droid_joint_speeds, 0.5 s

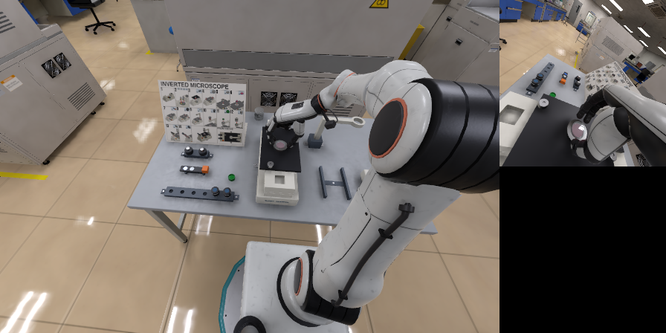R joints 9 11 108 24 79 -127, 551 78 895, -1 9 -100, 26 96 8, 48, tips 21 32 177, 34 101 178, 9 101 178, -14 57 94, -30 55 83. Torso joints 377. Base. Camera 15 163 1435, 59 5 -80, 9 -100 0

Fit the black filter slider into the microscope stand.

[0.01, -0.06, -0.09, -0.09, 0.14, 0.06, 0.64, 0.000, 0.000, 0.000, 0.000, 0.000, 0.000, 0.000, 0.000, 0.000, 0.000, 0.000, 0.000, 0.000, 0.000, 0.000, 0.000, 0.000, 0.000, 0.000]
